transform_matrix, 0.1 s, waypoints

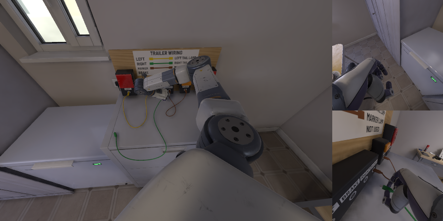R 488 -546 38, 15 -36 -92, -75 -65 14, 2, tips 18 34 106, 18 57 107, 7 45 64, -10 43 57, -22 41 52. L 473 348 174, 11 -38 -92, -81 -57 14, 10, tips 17 -29 107, 17 -65 108, 7 -44 74, -10 -40 66, -21 -39 60. Base. Head -53 46. Camera 99 -64 545, 42 -56 -72, -80 -60 0
right matrix: 0.650 -0.745 0.147 0.488 -0.665 -0.652 -0.365 -0.546 0.368 0.139 -0.919 0.038; gripper: 0.002; thumb: 0.018 0.034 0.106; index: 0.018 0.057 0.107; middle: 0.007 0.045 0.064; ring: -0.010 0.043 0.057; little: -0.022 0.041 0.052
left matrix: 0.579 -0.808 0.110 0.473 -0.726 -0.573 -0.381 0.348 0.370 0.141 -0.918 0.174; gripper: 0.010; thumb: 0.017 -0.029 0.107; index: 0.017 -0.065 0.108; middle: 0.007 -0.044 0.074; ring: -0.010 -0.040 0.066; little: -0.021 -0.039 0.060
base: 0.000 0.000 0.000
head: -0.923 0.799

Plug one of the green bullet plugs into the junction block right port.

right matrix: 0.651 -0.745 0.148 0.510 -0.664 -0.653 -0.364 -0.572 0.368 0.139 -0.920 0.039; gripper: 0.000; thumb: 0.018 0.036 0.105; index: 0.019 0.054 0.105; middle: 0.007 0.044 0.064; ring: -0.011 0.043 0.056; little: -0.021 0.041 0.051
left matrix: 0.579 -0.808 0.110 0.473 -0.726 -0.573 -0.381 0.349 0.370 0.141 -0.918 0.174; gripper: 0.011; index: 0.018 -0.065 0.108
head: -0.912 0.797
